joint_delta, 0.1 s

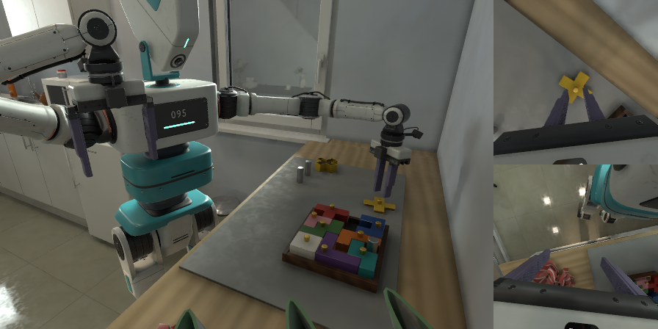R joints 130 55 -85 123 -49 107 -105, 285 -215 304, 0 0 -100, 0 100 0, 128. L joints 83 57 -78 54 83 -93 -117, 532 524 70, -1 -1 -100, 91 -41 0, 36. Torso joints 391. Base. Camera 908 -395 537, -70 60 -38, 65 76 -1

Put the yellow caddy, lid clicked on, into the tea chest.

L499502500504500501503500 B500500500
